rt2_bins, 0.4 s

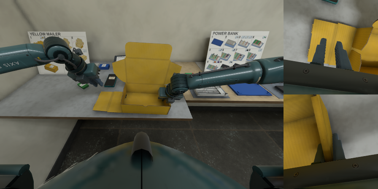R 476 -135 20, 42 3 -90, -3 -100 -5, 9. L 482 221 130, 34 -17 -92, -3 -98 17, 20. Base. Head 0 46. Camera 109 0 437, 70 0 -72, 0 -100 0

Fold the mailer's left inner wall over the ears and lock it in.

0 128 127 128 159 127 130 238 130 171 99 94 125 129 231 128 128 128 128 128
